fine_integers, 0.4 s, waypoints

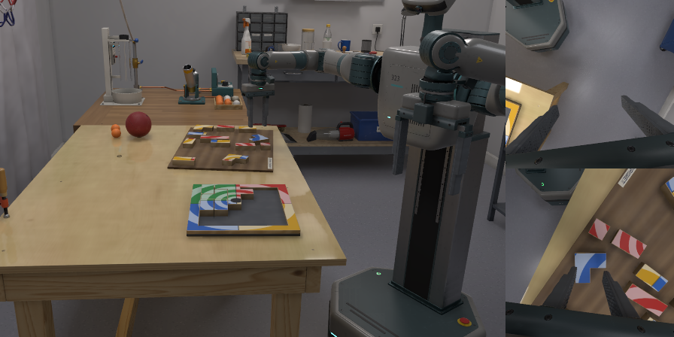R 236 -654 90, 0 1 -100, 98 -18 0, 53. L 602 425 259, 0 0 -100, 0 100 0, 128. Base. Camera 1484 1032 620, -56 -76 -33, -81 58 2
23643,-65427,8987,-24028,-20117,-88,5301,60234,42545,25893,16,-31397,-8,12800,0,0,0

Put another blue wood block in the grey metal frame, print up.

21706,-67855,7220,-22403,-21933,79,5301,60283,42636,25842,15,-31407,-5,12800,-9,13,7
